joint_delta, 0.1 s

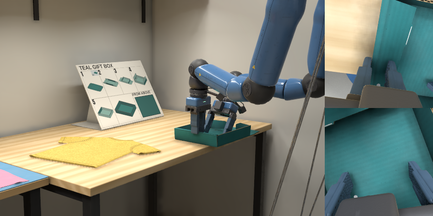R joints 3 -2 97 28 -88 -75, 455 -129 20, 14 46 -88, 96 -29 0, 93. L joints -28 13 89 0 -102 20, 465 7 52, 1 -1 -100, -14 -99 1, 25. Torso joints 700. Base. Camera -302 1498 414, 52 -84 -17, -85 -53 0

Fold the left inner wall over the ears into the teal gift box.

R497499487496509493501 L499501478497516499495 T499 B500500500
